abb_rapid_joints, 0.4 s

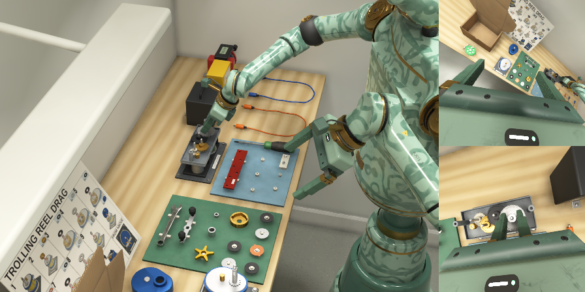R joints 42 54 -64 88 52 -67 -97, 520 -392 109, 48 -18 -86, -35 -94 0, 21. L joints 64 79 -26 137 118 -104 -90, 391 306 518, 66 -17 -73, -2 -98 21, 110. Torso joints 474. Base. Camera 636 1298 1396, -7 -77 -63, -99 10 -1
T_ROB_R: MoveAbsJ [42.2,53.6,-64.1,88.1,51.6,-66.5,-96.6], vmax, fine, tool0;
T_ROB_R: g_MoveTo 21.1;
T_ROB_L: MoveAbsJ [64.0,79.2,-25.8,136.6,117.7,-103.5,-89.8], vmax, fine, tool0;
T_ROB_L: g_MoveTo 110.0;
Set_torso [473.6];
Set_base [0.0,0.0,0.0];

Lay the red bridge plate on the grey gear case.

T_ROB_R: MoveAbsJ [44.7,52.6,-62.2,92.6,59.9,-83.0,-81.9], vmax, fine, tool0;
T_ROB_L: MoveAbsJ [63.9,79.2,-25.8,136.5,117.6,-103.4,-90.0], vmax, fine, tool0;
Set_base [0.0,-0.1,0.0];
